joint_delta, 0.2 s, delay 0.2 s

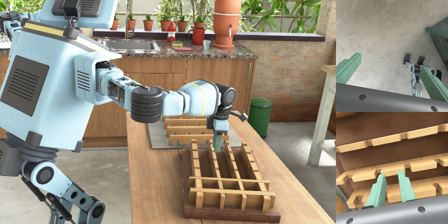R joints 117 114 -92 101 -90 88 37, 250 -663 113, -1 0 -100, -76 -65 0, 24. L joints 9 109 26 112 109 -90 29, 408 437 239, 0 0 -100, 0 -100 0, 110. Torso joints 401. Base. Camera -777 -1239 706, 73 58 -37, 64 -77 5

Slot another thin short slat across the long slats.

R489403498579495489661500 L497500499500499503500500 T502
